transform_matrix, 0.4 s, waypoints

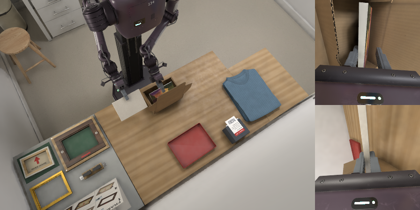R 303 -243 155, 84 0 -54, -54 0 -84, 11. L 343 -2 85, 74 -1 -67, 67 0 74, 39. Base. Camera 853 -415 1479, -29 22 -93, 53 85 4
right matrix: 0.004 -0.545 0.839 0.303 -1.000 -0.004 0.003 -0.243 0.001 -0.839 -0.545 0.155; gripper: 0.011
left matrix: 0.006 0.669 0.743 0.343 1.000 -0.001 -0.007 -0.002 -0.004 0.743 -0.669 0.085; gripper: 0.039
base: 0.000 0.000 0.000

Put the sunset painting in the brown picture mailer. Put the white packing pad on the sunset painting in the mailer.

right matrix: 0.004 -0.544 0.839 0.303 -1.000 -0.005 0.002 -0.243 0.003 -0.839 -0.544 0.155; gripper: 0.000
left matrix: 0.004 0.778 0.628 0.352 1.000 -0.004 -0.002 -0.003 0.001 0.628 -0.778 0.084; gripper: 0.085
